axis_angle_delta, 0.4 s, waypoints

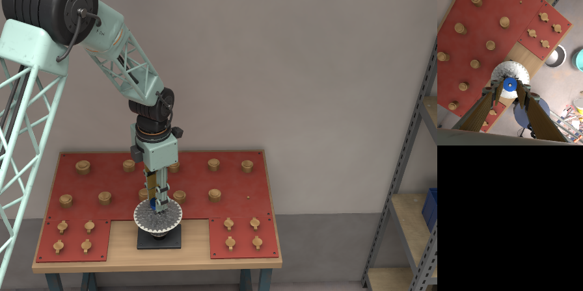R 627 -338 165, 0 0 -100, -88 -48 0, 39. Base. Camera -513 -428 1343, 76 -5 -65, -4 -100 3

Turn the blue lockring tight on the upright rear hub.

position: 0.1 0.0 0.0; rotation: 0.00 0.00 -1.00 37.9; gripper: 3.0
base: 0.0 0.0 0.0
